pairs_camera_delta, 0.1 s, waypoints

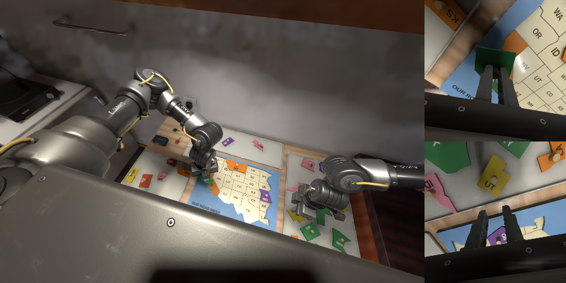R 343 270 592, 1 56 83, -40 76 -51, 24. L -33 160 667, 0 56 83, 98 -17 12, 10. Base. Camera 727, 0 -56 -83

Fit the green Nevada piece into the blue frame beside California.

R: position x=+31 y=+25 z=+2 rotation rx=+0.0 ry=+0.2 rz=+0.9 | L: position x=+59 y=+1 z=+16 rotation rx=+0.0 ry=+15.9 rz=+23.6 grip=-10 | base forward=+0 left=+0 turn_left=-0.1
